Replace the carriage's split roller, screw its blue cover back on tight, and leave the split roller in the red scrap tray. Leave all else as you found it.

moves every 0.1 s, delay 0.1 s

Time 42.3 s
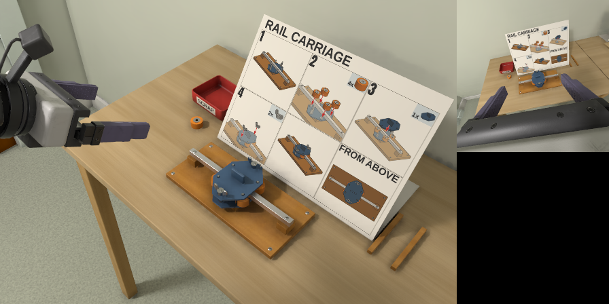C545 R462596369562553558570495429110e368632353

hold
B502503500
B506510500
B512519500
B517528499
B520534499
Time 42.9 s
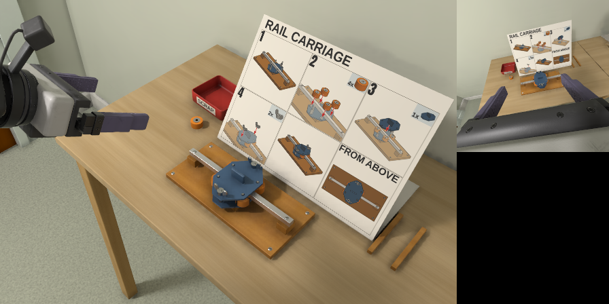C545 R460596377562553558570495429110e367632361

B521536499
B521534499
B518530499
B514523500
B508514500
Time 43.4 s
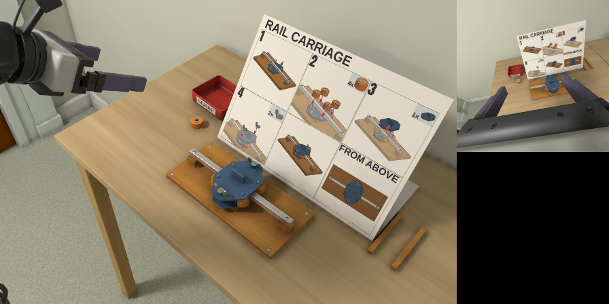C545 R457596396562554557570495429110e364632380

hold
hold
hold
hold
hold
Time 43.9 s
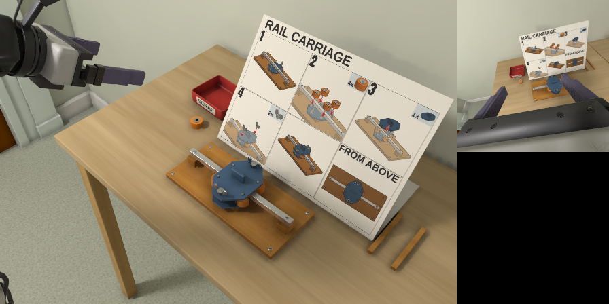C545 R457596397562553557570495429110e363632382

hold
R505507499495497500460
R511517499488493500460e504490502
R518528499480488500460e499478497
R522536498474484499500e505475499
R525541497471480500460e516478507
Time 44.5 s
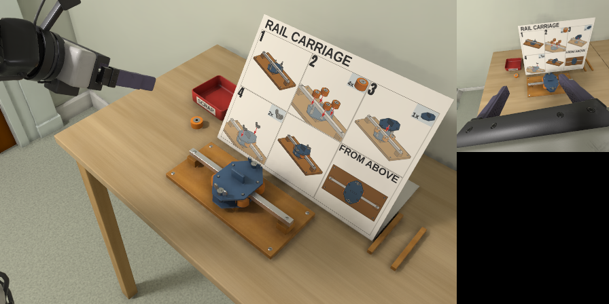C545 R462605397555565553579481441087e365625382

R528544497471478501470e525481512
R528544497472475502500
R528544496473473503500
R529544496475472504500
R529544496476471505500e538490514
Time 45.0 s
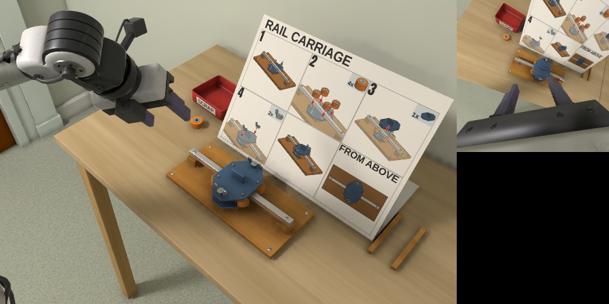C545 R477628395533589532594466495050e381617389

R529544496478469506500e540489512
R529543495480468508500
R529542496482468509500
R527539496484470509500
R521530497489477507500
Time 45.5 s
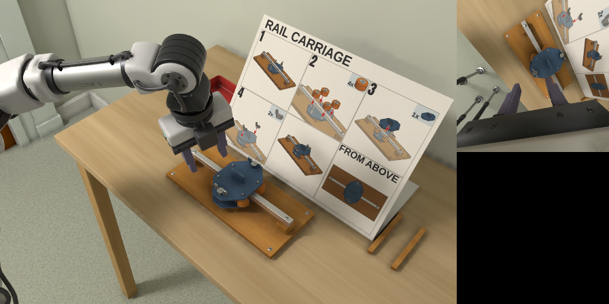C545 R492651393508599508582489556050e403616395

R514520498493484506500
R506510499497492503500
R502503499e502496499
Re499496499
R500499500
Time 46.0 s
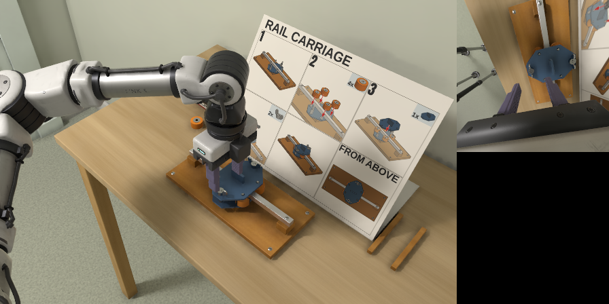C545 R497658392500600500570500572050e409616396

hold
hold
hold
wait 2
R497508502500500500478
R494517505
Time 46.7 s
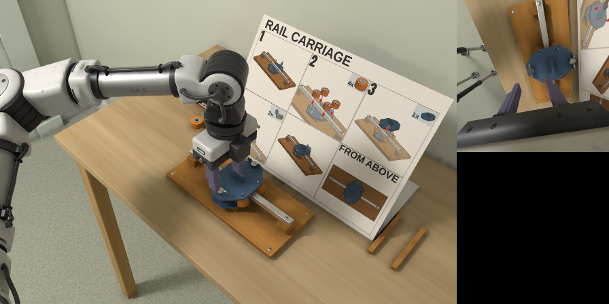C545 R497659392500600500570500572050e409617396

R493523506
R495523505
R497520503499500500500
R499516502e497507501
R500509500e498501500
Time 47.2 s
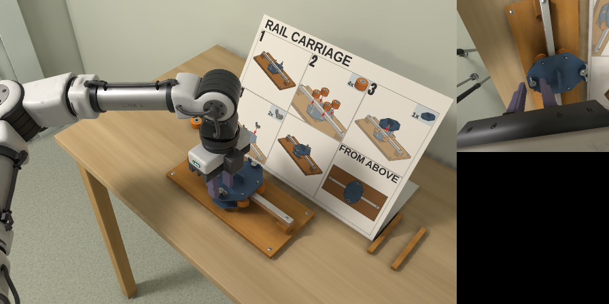C545 R495670394500600499570501572028e406623397

hold
hold
hold
R500500500500500500472
hold
hold
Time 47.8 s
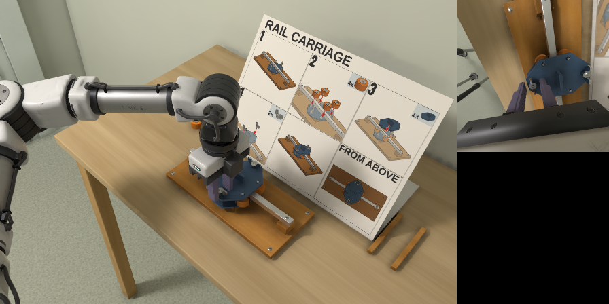C545 R495671394500600499570500572020e406623397

hold
hold
hold
R500500500500487500500
R500500500500465500500
R500500500500448500500e498490498
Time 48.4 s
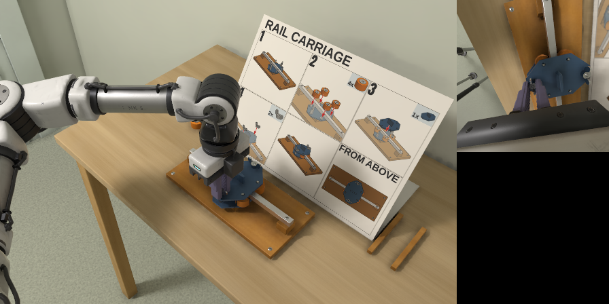C545 R495671394500600500560500580013e405622397

R499500500500442500500e498486497
R499500500500441500500e498484496
R499500500500441500500
R499500499500454500500
R499500499500477500500e499493498
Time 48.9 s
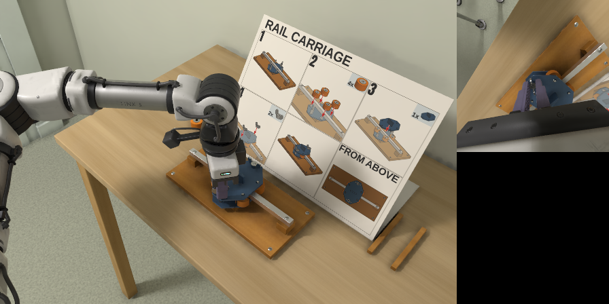C545 R495670395500600500462500592013e405616396

hold
hold
R499500499500500500525
hold
hold
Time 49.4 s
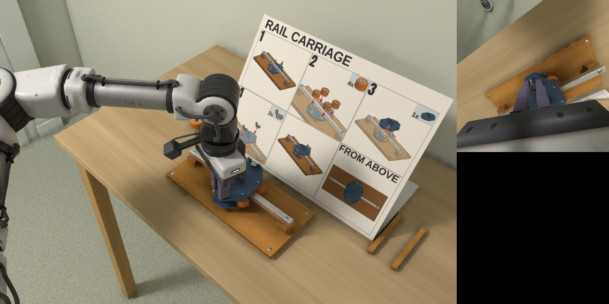C545 R495670395501600500451500587013e404615395

hold
hold
hold
hold
R499496498
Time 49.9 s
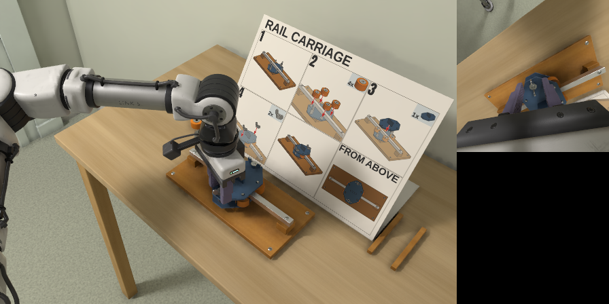C545 R495670394500600500451500587038e404615395

R497492494
R493493487
R490497481500501501500
R497499478500505501500
R508500480500510500500e510498501
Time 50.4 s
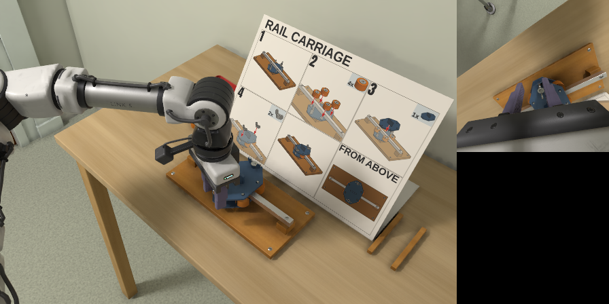C545 R492668387500600500454500589038e403614395

R519500488499513500500e520500503
R525500498499513500500e525503504
R524500511500513500500e522506504
R517500519500513500500e514507503
R501500522500513500500e498505501
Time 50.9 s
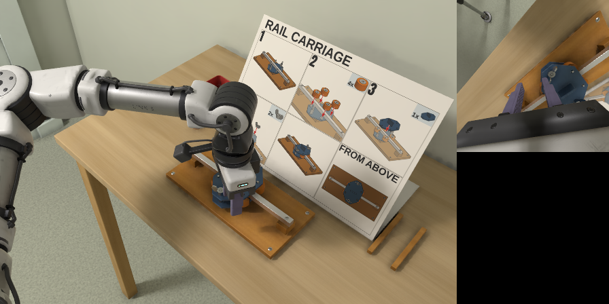C545 R502668388499600500475500597037e413615396

R486500520500513499500
R474500512501512499500
R468500502501512500500
R471500490500513501500
R481500481500513500500e483500497
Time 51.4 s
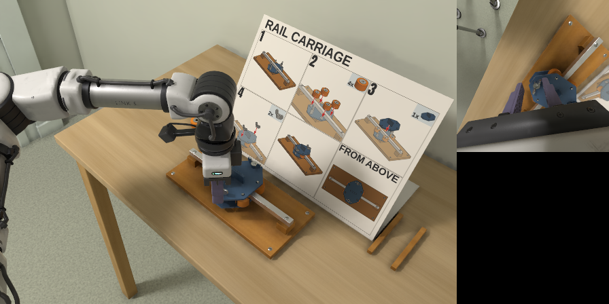C545 R490668391500600500498500600038e401618395

R497500478500513500500
R510499479500513500500
R522500487499513500500
R527500497500512500500
R522500509500512500500
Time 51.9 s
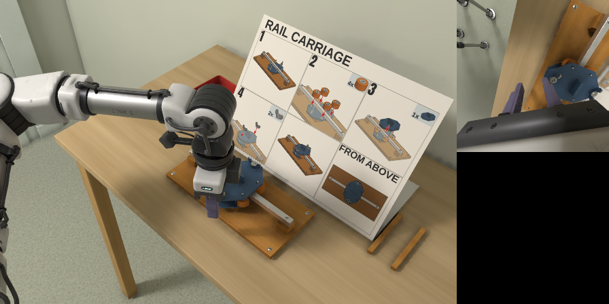C545 R496668384500600500521500598038e407618397

R512500519500513500500
R496500525500513500500e494503500
R484500524500513500500e481501498
R473500515500512500500e472504497
R469500505500512500500e469505496
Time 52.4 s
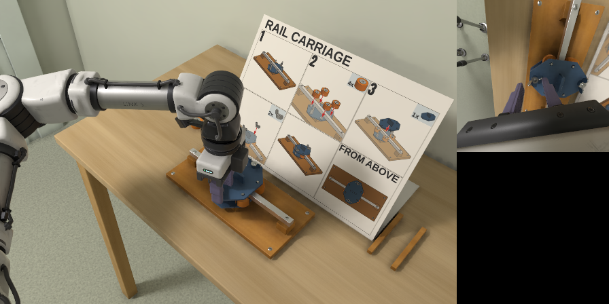C545 R493668394500600500543500590038e403620396

R475500492500513500500
R486499482500513500500
R501499477500513501500
R513500478500512501500
R522500486500512500500
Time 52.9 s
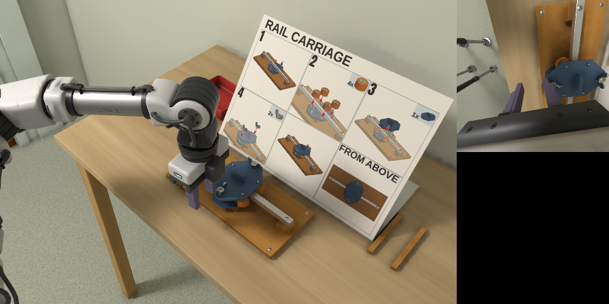C545 R488667386500600500563500578038e400622396

R525500497500513500500
R519500512500513500500
R509500522500513499500e506502501
R496500528500513499500e492504500
R484500528500512500500e481503498
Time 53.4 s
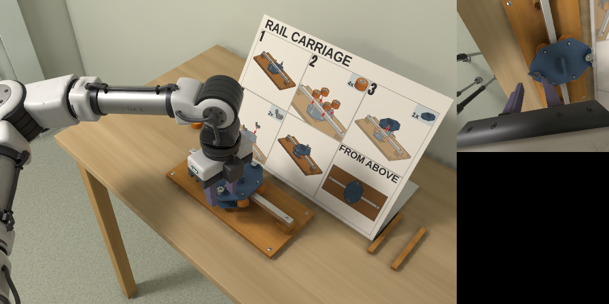C545 R495667392500600500579500561037e406623397

R476500519500512500500e476505497
R474500506501512500500
R480499490501513500500
R488500480500513500500
R501500475500513500500
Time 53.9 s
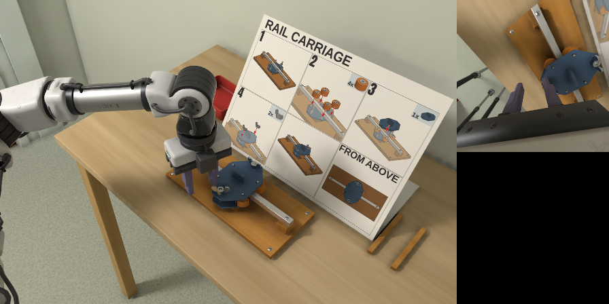C545 R484667393501600500591500541038e396626396

R513500477500512501500
R521499487500513501500e523496504
R523499501499513500500e523496503
R518500516499513500500
R510500527500512500500
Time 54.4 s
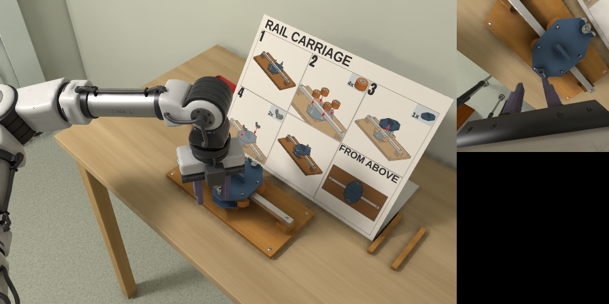C545 R493667390500600499598501519037e405625397

R498500531500512500500e494492498
R490500527500512499500e486487496
R496501509501507499500
R507503491501502500500
R511506485
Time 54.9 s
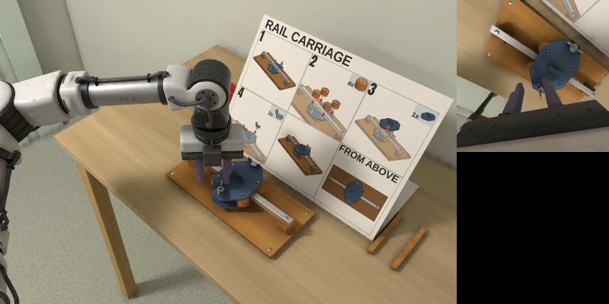C545 R493668397500600500600500504038e404623397

R507507489
R503504495
hold
hold
R500500500
R500500500500500500462
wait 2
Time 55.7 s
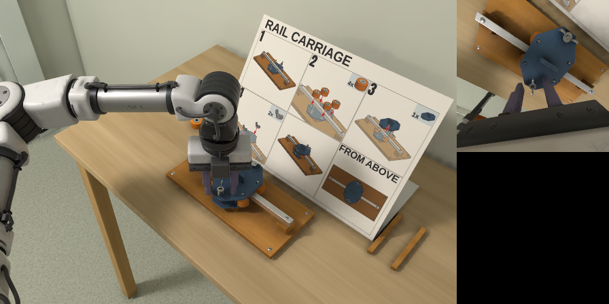C545 R495670394500600500600500504038e406624397

hold
hold
hold
hold
hold
R500500500500496500500
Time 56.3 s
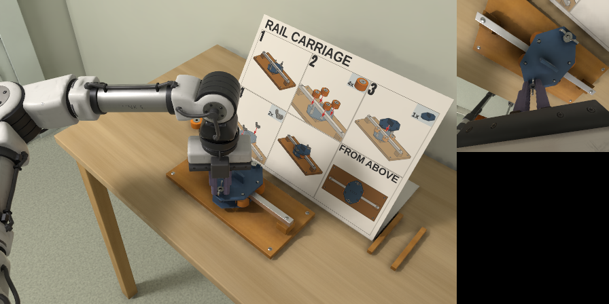C545 R495670394500600500600500504012e406624397

R500500500500476500500e499494499
R500499500500454500500e498489498
R500499500500442499500e498486497
R500499500500439499500e498484496
R500498500500439500500
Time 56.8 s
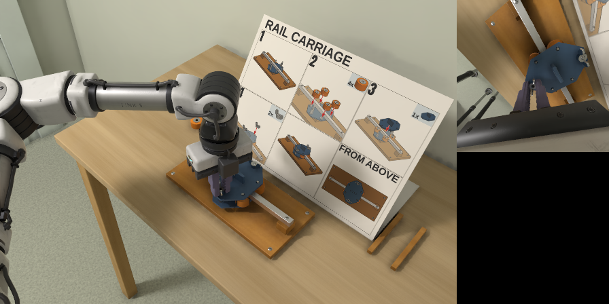C545 R495669394500600500576500565012e405618396

R501498500500443500500e500485496
R501498500500464500500
R501498500500486500500
R500499500
hold
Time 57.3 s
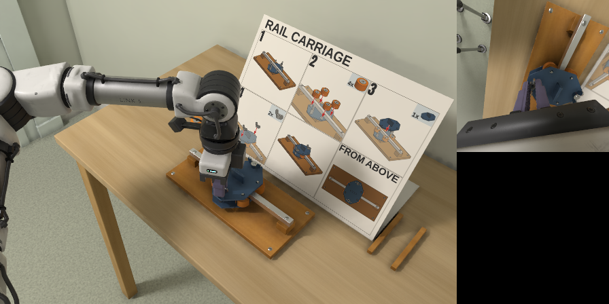C545 R495669394500600500521500598012e405614395

R500499500
R501493499
R504488497500502500500
R514489487500507500500
R525494477500513500500e526495501
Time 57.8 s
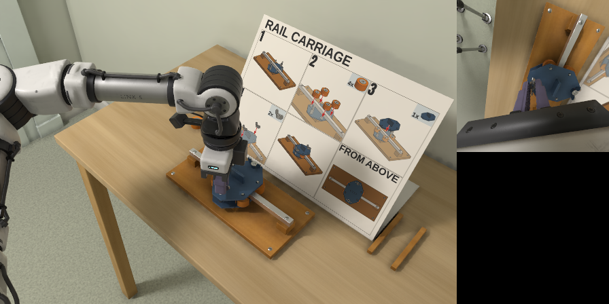C545 R497665392500600500525500597012e408613395

R533499469500517500500e535496501
R535503468500517500500
R527517476500513499500
R515531486500508499500
R505534494e505517504
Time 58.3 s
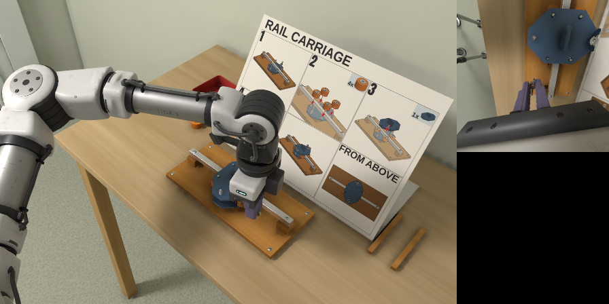C545 R511671379500600500548500588012e423616396

R501528498e501513503
R500520500e500509502
R500513500e500505501
R500506500
R500502500
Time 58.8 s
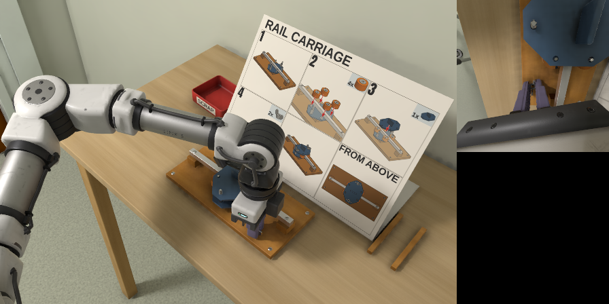C545 R512681379500600500548500587012e424620397

hold
hold
R500501500500500500518
hold
hold
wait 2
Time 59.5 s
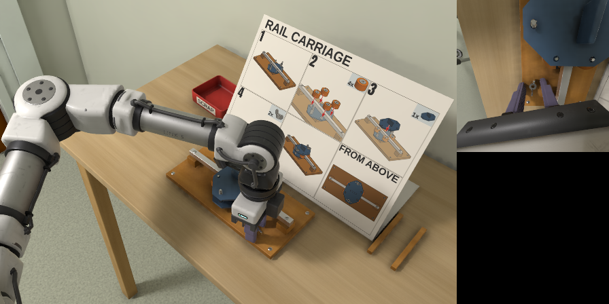C545 R512681379500600500548500587030e424620397

hold
R500495500
R500486500
R500474501
R500463501e500480495
R500462509500502501500
R500469522500505501500
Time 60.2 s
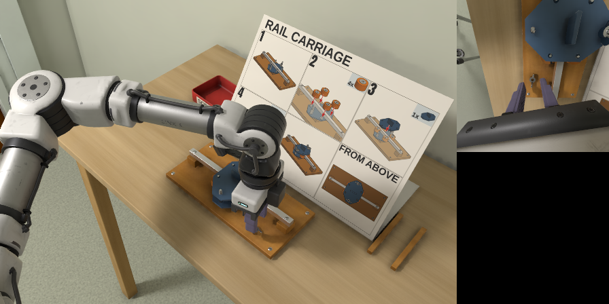C545 R512669379500600500549500587030e423614396

R500482538500508500500
R500492549500510500500
R500498554500511500500e500506502
R501501553500511500500e503504501
R501503544500509500500
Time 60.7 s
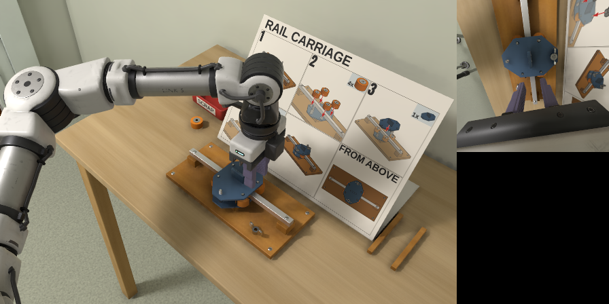C545 R512662402500600499562501578030e423615396

R500506529501506500500
R500507515501503500500
R500504506
hold
hold
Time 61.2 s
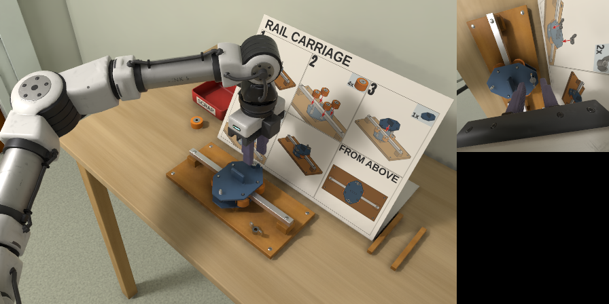C545 R512664413500600500568500573030e424618397

hold
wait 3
R500507500
R500513500
R500516499
R500514499
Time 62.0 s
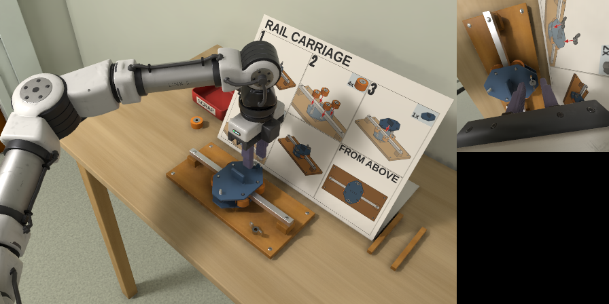C545 R512668412500600500568500573030e424620397

R500509500
hold
hold
hold
R500500500500500500470
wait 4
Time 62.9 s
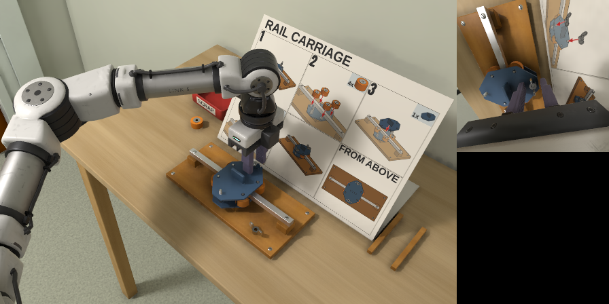C545 R512671413500600500568500573028e423621397

hold
hold
hold
R500500500500487500500e500495499
R500500500500464500500
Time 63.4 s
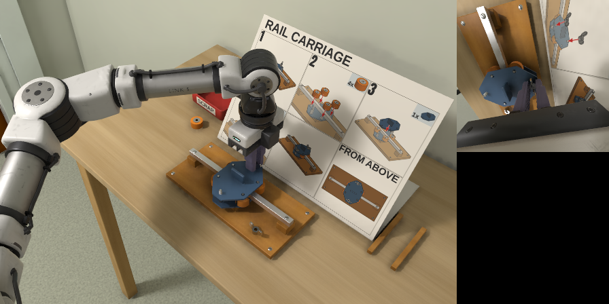C545 R512671413500600500563500578013e423620397

R500500500500446500500e499492498
R500500500500440500500
R500500500500439500500e500491498
R500500500500439499500e499490498
R500500499500452499500
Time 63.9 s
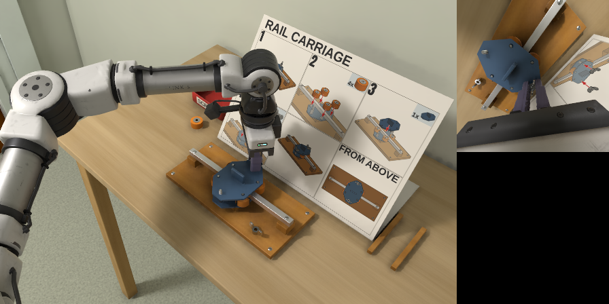C545 R512671413500600500465500594012e423616396

R500500499500476500500
hold
hold
R500500499499500500526
hold
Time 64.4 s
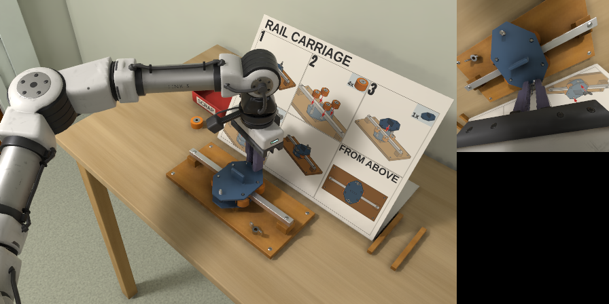C545 R512671413500600500445500584012e423616396

hold
hold
R500500500
hold
R500499501
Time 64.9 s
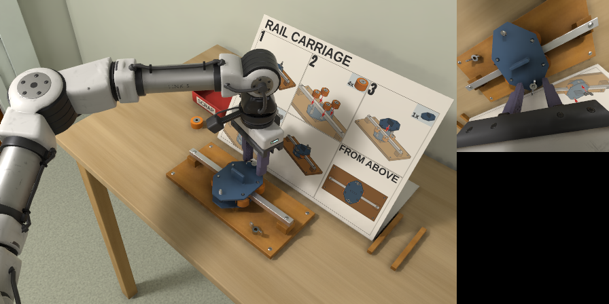C545 R512671413500600500446500584038e423616396

R501495502
R503492506
R507493514
R508497521e513498498
R499500523
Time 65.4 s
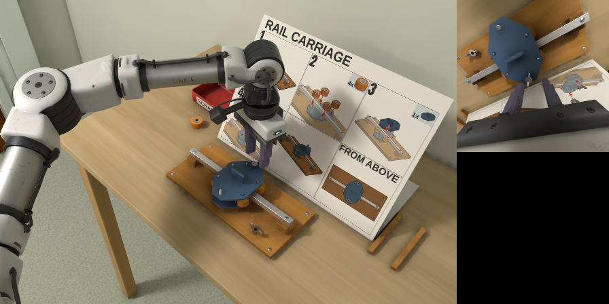C545 R514668418500600499446501584038e427615396

R487500520501500500500
R475500509
R470500495
R477500481e472493499
R488500474
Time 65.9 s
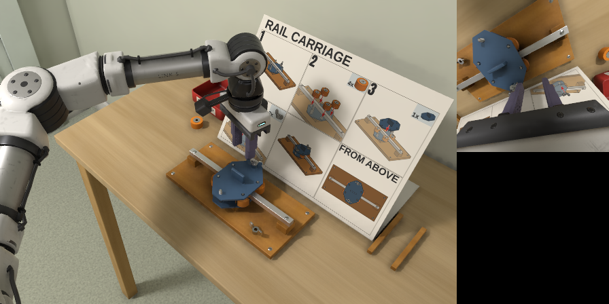C545 R504668419500600500445500584038e417614396

R506500476
R520500485
R528500499
R528500513
R518500523
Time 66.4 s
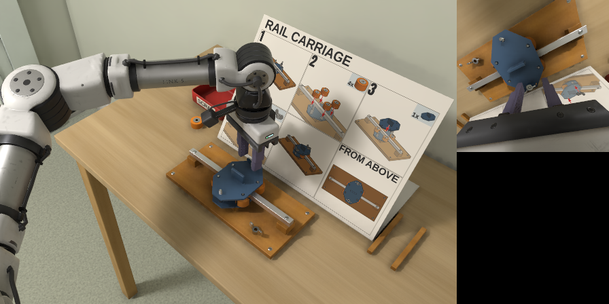C545 R512668415500600500446500584038e425615396

R502500526e509502500
R485499518e490499501
R474499507e475496501
R471500492e468494500
R477500481
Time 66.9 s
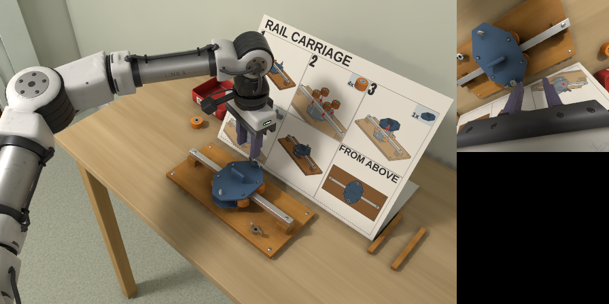C545 R506668421501600500446500584038e419614396

R491500475
R508500477
R522500487
R529500500
R526500515e529503499
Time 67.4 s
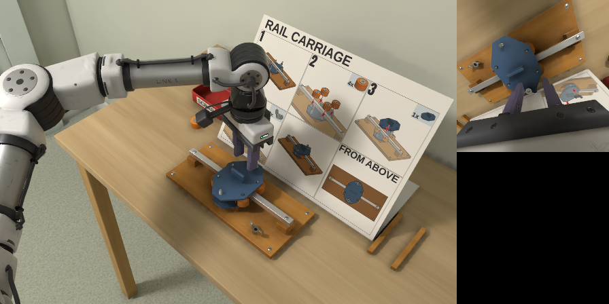C545 R510668414500600500446500584038e422614396

R516500525e521503499
R498499525e503501500
R482500517
R472500504
R471500490
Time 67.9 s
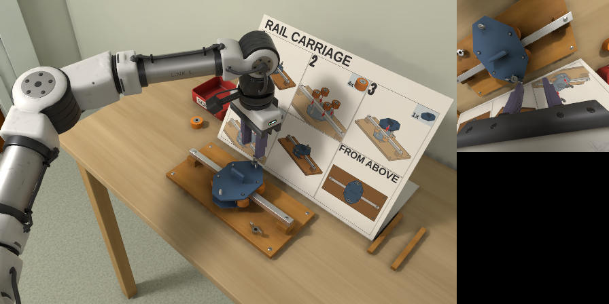C545 R508668422500600500446500584038e422615396

R481499478e476494499
R494499474e489494498
R512500479e508497499
R524500489e524501500
R529500504e531504500
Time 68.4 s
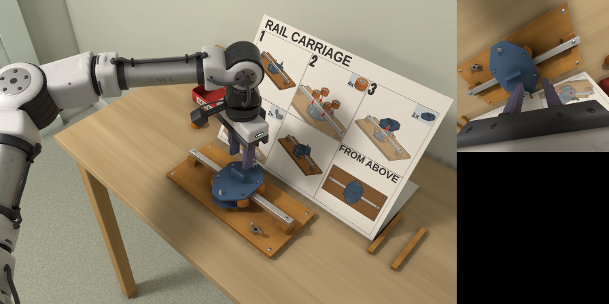C545 R508667413500600500446500584037e420613396

R525500517e529504499
R512500525
R495500525
R480500515
R471500502
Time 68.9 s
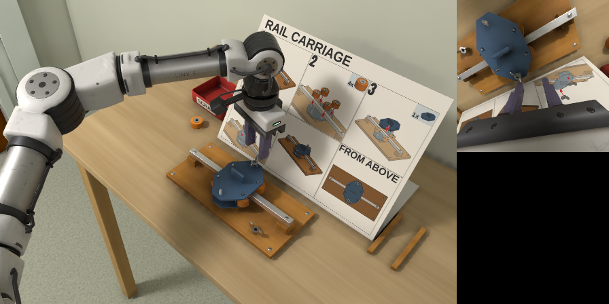C545 R511667422500600500446500584038e425615396

R473500487e469494500
R481500478500504500500e477494499
R495499483500523500500e492500500
R506500493500543501500e506507502
R514500498500554501500e514508502
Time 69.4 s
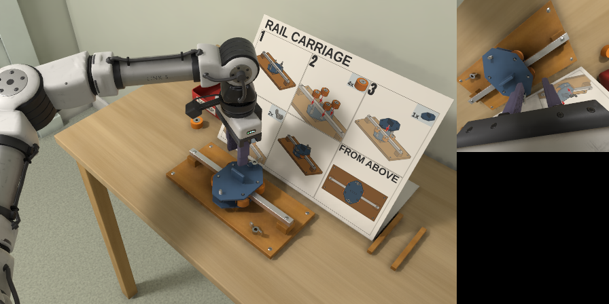C545 R504667416500600500474500597038e416615396

R517500497500556500500e517509502
R518500494500556500500e518510502
R519500491500556500500e517508501
R518500487500557500500e516508501
R515500485500556500500e512506500
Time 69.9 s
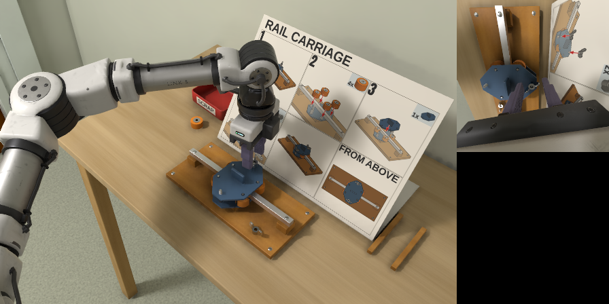C545 R513667412500600500569500572038e425619397

R512500484500556500500e510505500
R507500487500552500500e505504500
R498501499500534500500e497504501
R489503512
R488505515
